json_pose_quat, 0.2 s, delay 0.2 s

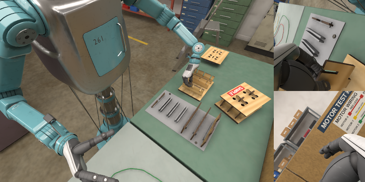R 382 -329 1227, 76 63 16, 65 -76 -4, 96, tips 15 -12 123, 21 106 124, 4 106 125. L 458 320 958, 39 0 -92, 30 95 13, 1, tips 17 -38 124, 22 -54 125, 4 -53 125. Base. Camera 500 -379 1587, -36 56 -74, 85 52 -2
{"right": {"position": [0.382, -0.329, 1.227], "rotation": [0.275, -0.615, -0.208, -0.710], "gripper": 0.096, "thumb": [0.015, -0.012, 0.123], "index": [0.021, 0.106, 0.124], "middle": [0.004, 0.106, 0.125]}, "left": {"position": [0.458, 0.320, 0.958], "rotation": [0.196, 0.161, 0.967, 0.034], "gripper": 0.001, "thumb": [0.017, -0.038, 0.124], "index": [0.022, -0.054, 0.125], "middle": [0.004, -0.053, 0.125]}, "base": [0.000, 0.000, 0.000]}

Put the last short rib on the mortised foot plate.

{"left": {"position": [0.460, 0.327, 0.955], "rotation": [0.194, 0.151, 0.969, -0.018], "gripper": 0.000, "thumb": [0.017, -0.054, 0.118], "index": [0.021, -0.046, 0.121], "middle": [0.005, -0.047, 0.122]}}
